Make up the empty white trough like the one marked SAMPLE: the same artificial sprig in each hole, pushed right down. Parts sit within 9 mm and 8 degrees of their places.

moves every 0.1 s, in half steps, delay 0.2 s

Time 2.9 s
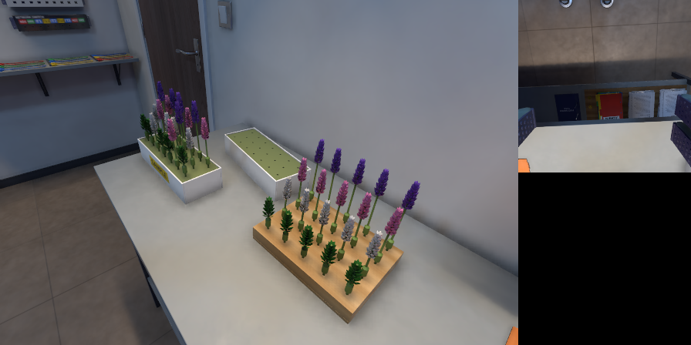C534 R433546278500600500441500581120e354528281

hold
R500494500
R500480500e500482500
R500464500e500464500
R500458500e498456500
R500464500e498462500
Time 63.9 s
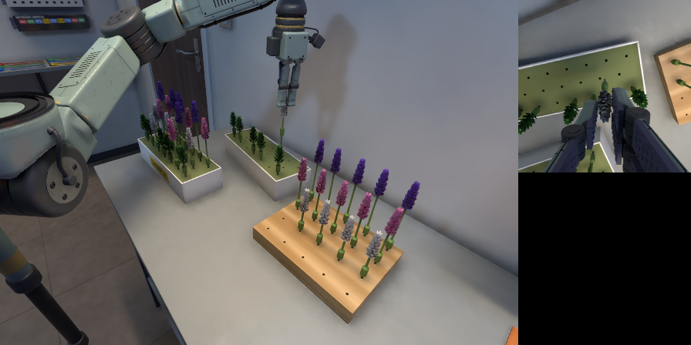C534 R516553412500600500533499406014e432521409

R435514596
R433514595
R438514586e465520508
R447510570
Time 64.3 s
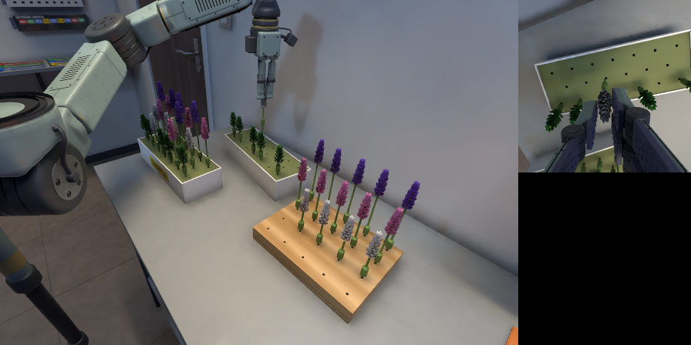C534 R503555432500600500533500406014e421524411

R464508549
R477504530
R490502514
hold
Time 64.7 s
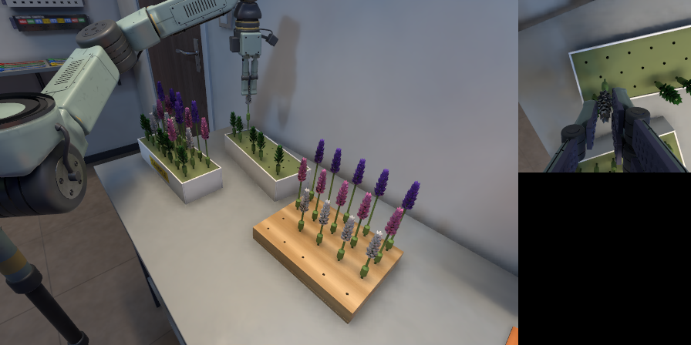C534 R493557445500600500533500406014e415528412

hold
hold
R502514500e496494499
R504526499e493490497
R502530500e489496498
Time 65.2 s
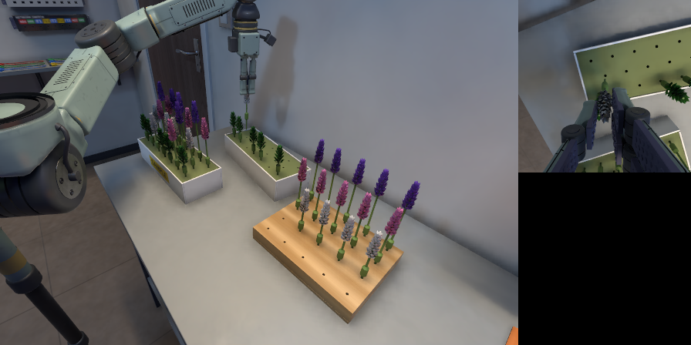C534 R492557446500600500533500406014e414528412

R500526498
R500524498
R500522500
R500514502
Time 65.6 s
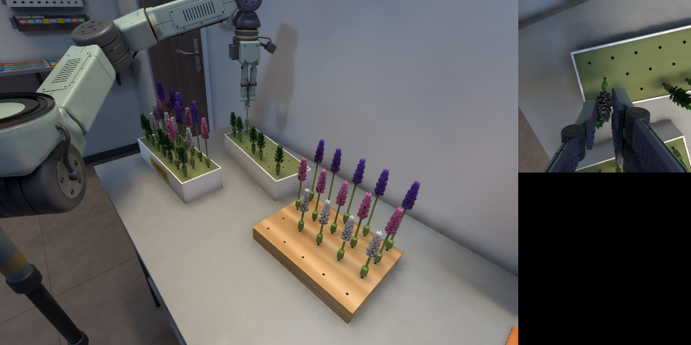C534 R492563446500600500533500406014e412527412

R500504500
hold
hold
R500512500
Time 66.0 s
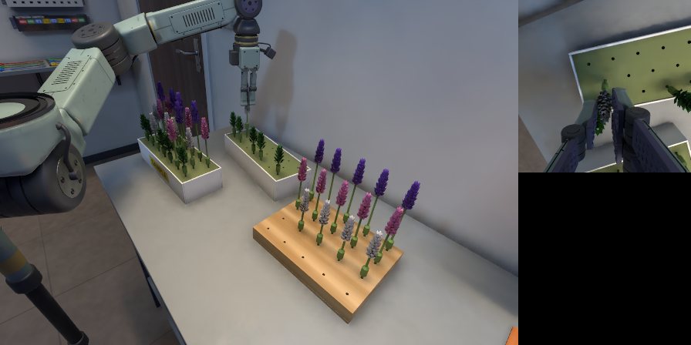C534 R492566446500600500533500406014e412529412

R500524500
R500528500
R500520500
R500512500
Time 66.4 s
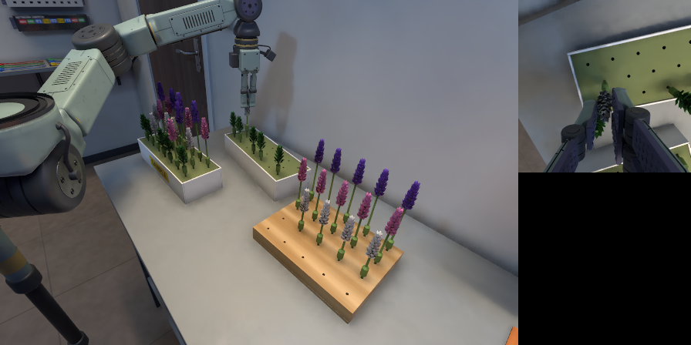C534 R492568446500600500533500406014e411530412

hold
hold
R500504500500500500510
R500504500500500500509
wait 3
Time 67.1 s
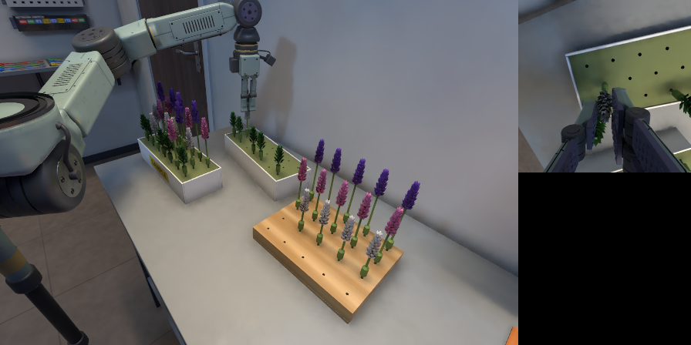C534 R492571446500600500533500406014e411531413

hold
hold
hold
R500492500
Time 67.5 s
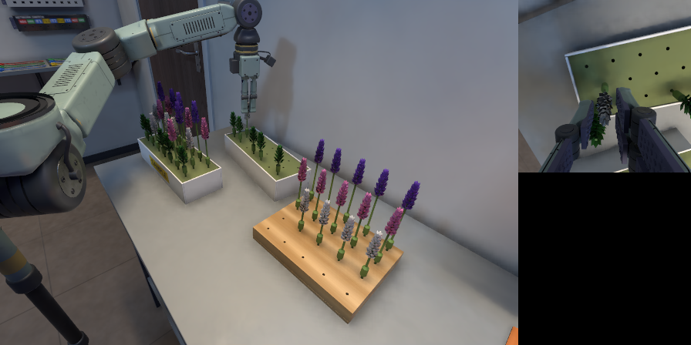C534 R492571446500600500533500406022e411531413

R500480500
R500464500
R500452500
R503444493
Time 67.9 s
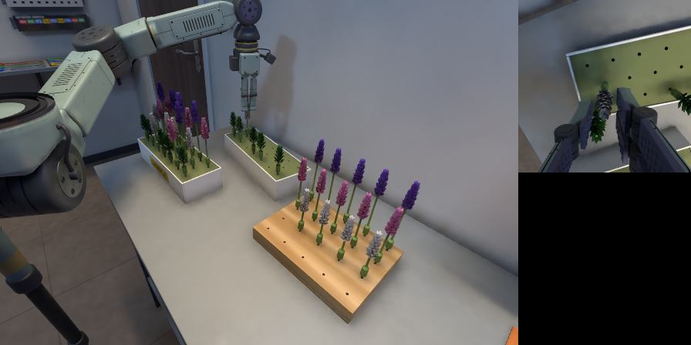C534 R492569446500600500533500406023e411530413

R505440483
R513444459
R523456431
R529474412500500502503
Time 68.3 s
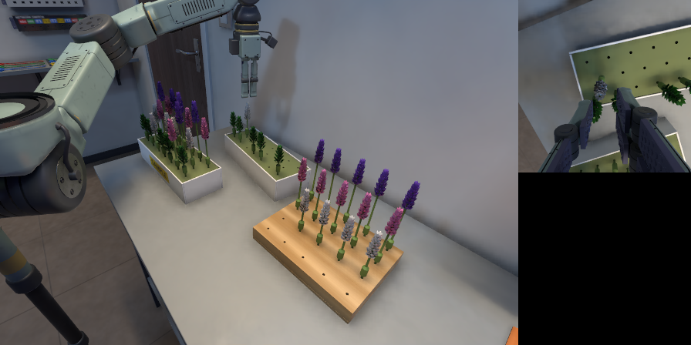C534 R493559445500600500533500406023e413525411

R534490401498500500503
R535500397498500500503
R535506397
R533510397
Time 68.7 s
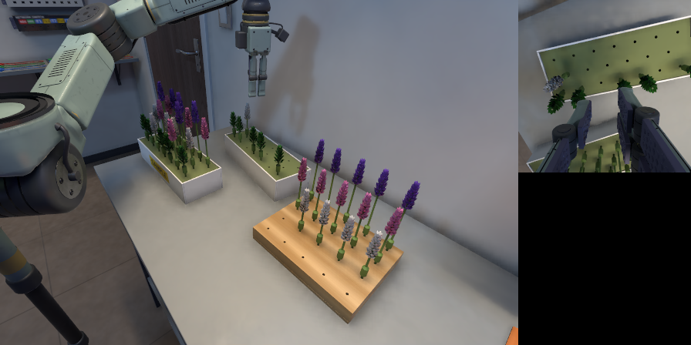C534 R499552425500600500533500406026e415520409

R533514397
R535514399
R537514394
R535516397
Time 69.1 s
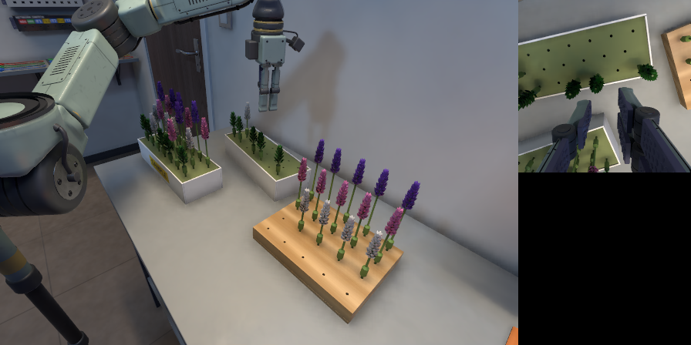C534 R506554407500600501533501406026e419518408

R533518397e548496494
R533518399e561518502
R535518397e569518498
R535518397e567506488
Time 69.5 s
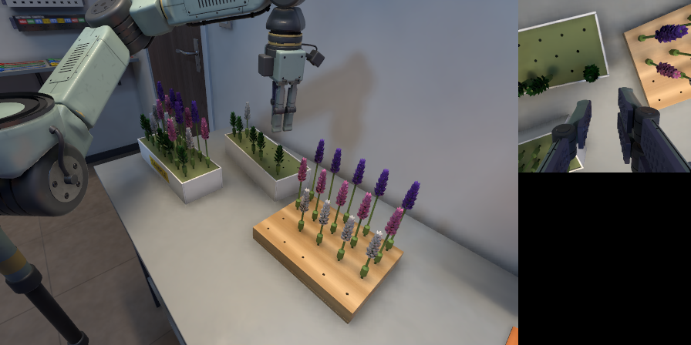C534 R514558383500600500533500406026e427516406

R535518397e568496480
R532516405e572516483
R529516420e567522486
R522514439e550512485
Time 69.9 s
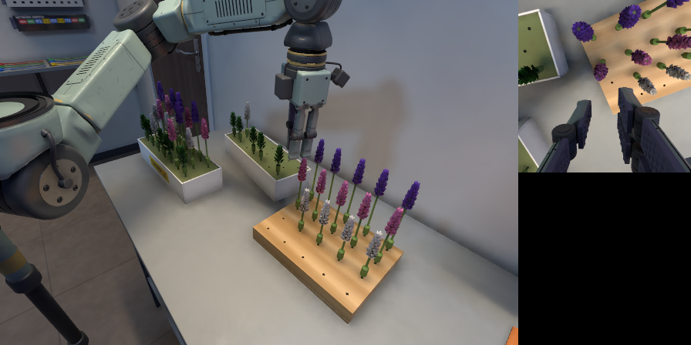C534 R521561361500600500533500406026e442517404

R513508457e532500486
R506504479
R503502493
hold
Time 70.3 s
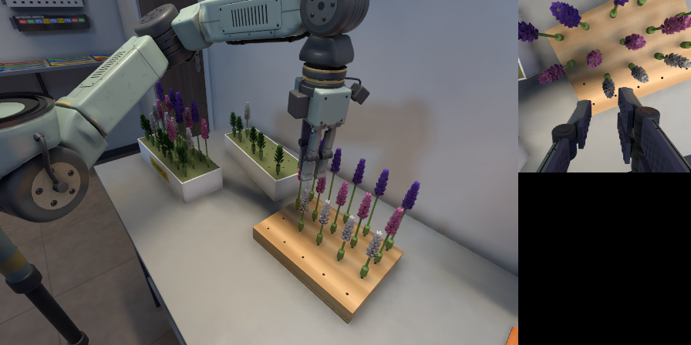C534 R525564350500600500533500406026e453519401

hold
hold
R500506500
R500516500
R500532500
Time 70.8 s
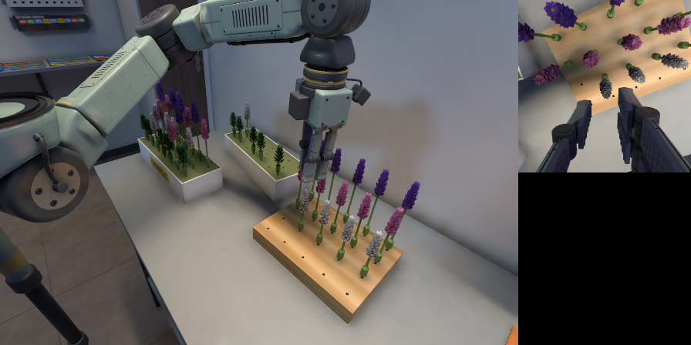C534 R526564349500600500533500406026e453520401

R500544500
R500550500
R500550498
R500540500
